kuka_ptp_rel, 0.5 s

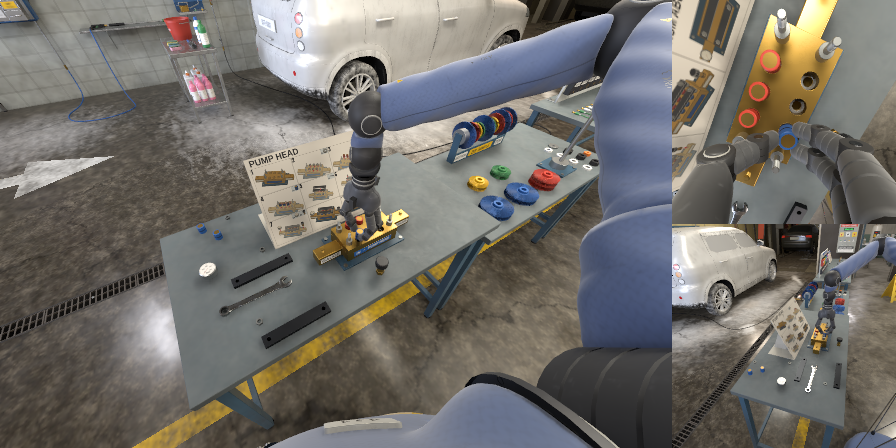R joints 109 44 -119 122 -70 3 -51, 637 -232 106, 0 0 -100, -81 -59 0, 14, tips 0 -17 177, 15 20 178, -15 20 178. Torso joints 720. Base. Head -15 46. Camera 134 -27 696, 67 -18 -72, -26 -97 0

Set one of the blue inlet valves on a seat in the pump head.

PTP_REL {A1 -0.73, A2 -0.04, A3 -0.19, A4 -0.14, A5 0.35, A6 -0.74, A7 -0.11}
GRIP(0.0)
